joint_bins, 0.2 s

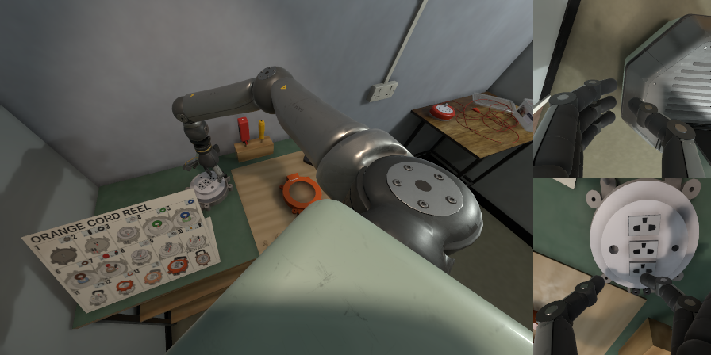R joints 88 28 -112 64 -72 11 122, 616 -265 904, -7 0 -100, 99 8 -7, 42, tips 0 -30 145, 23 102 129, 0 29 146, -23 103 129. L joints 19 25 -127 49 0 -18 -146, 121 284 435, 1 -1 -100, 1 -100 1, 13, tips 0 17 145, 23 -15 147, 0 -15 147, -23 -15 147. Torso joints 818. Base. Head -46 52. Camera 107 -54 1538, 43 -44 -79, -72 -70 0

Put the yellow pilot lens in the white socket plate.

134 137 127 142 126 127 129 71 128 131 128 128 128 128 128 123 128 128 128 128 128 129 128 130 128 127 128 28 128 128 128 128 128 128 128 128 128 128 128 128 127 128 128 128 128 128
